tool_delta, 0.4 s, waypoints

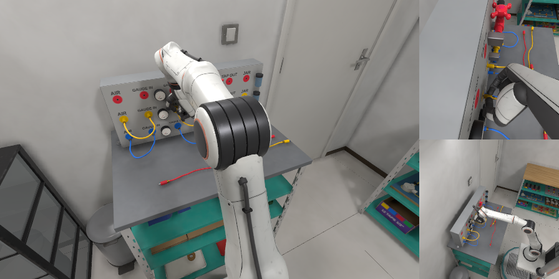R -148 448 753, -56 77 31, 83 53 16, 0, tips 23 52 154, 26 79 156, 9 64 89, -14 61 80, -31 60 72. Base. Head -23 38. Camera 586, 0 62 78, 100 0 0

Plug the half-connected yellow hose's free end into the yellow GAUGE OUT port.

R510497505500500501501t506526485i505475484m500500500r500500499l501500500 B500500500
